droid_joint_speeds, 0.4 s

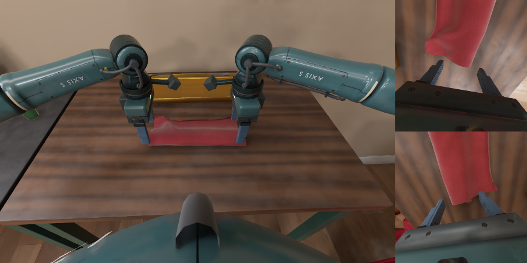R joints 82 31 -84 96 -97 93 -28, 472 -113 51, 0 0 -100, 100 2 0, 78. L joints 77 35 -78 98 -100 97 -26, 467 138 53, 0 1 -100, -100 -4 0, 78. Torso joints 330. Base. Head 0 48. Camera 108 0 436, 67 0 -74, 0 -100 0

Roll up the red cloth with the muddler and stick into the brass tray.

[-0.12, 0.03, -0.07, 0.04, -0.12, -0.12, 0.02, 0.29, -0.13, -0.02, -0.08, 0.01, -0.12, -0.13, 0.03, 0.29, 0.000, 0.000, 0.000, 0.000, 0.00, 0.00]
